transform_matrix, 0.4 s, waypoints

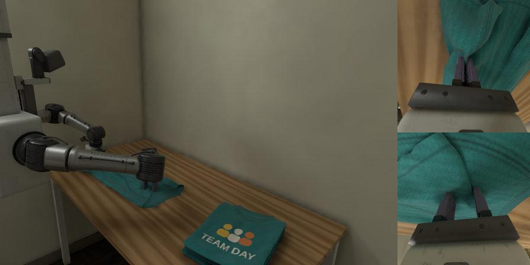R 496 -278 20, 0 1 -100, 35 -94 -1, 40. L 446 118 73, 1 23 -97, 100 -5 0, 4. Base. Camera -346 -1194 690, 77 57 -29, 60 -80 3
right matrix: 0.938 0.346 0.005 0.496 0.346 -0.938 0.010 -0.278 0.008 -0.007 -1.000 0.020; gripper: 0.040
left matrix: 0.050 0.999 0.010 0.446 0.972 -0.051 0.231 0.118 0.232 -0.002 -0.973 0.073; gripper: 0.004
base: 0.000 0.000 0.000

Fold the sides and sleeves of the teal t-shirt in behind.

right matrix: 0.939 0.344 0.004 0.495 0.344 -0.939 0.001 -0.279 0.004 0.000 -1.000 0.017
left matrix: 0.049 0.999 0.010 0.443 0.969 -0.050 0.240 0.118 0.240 -0.002 -0.971 0.077; gripper: 0.005
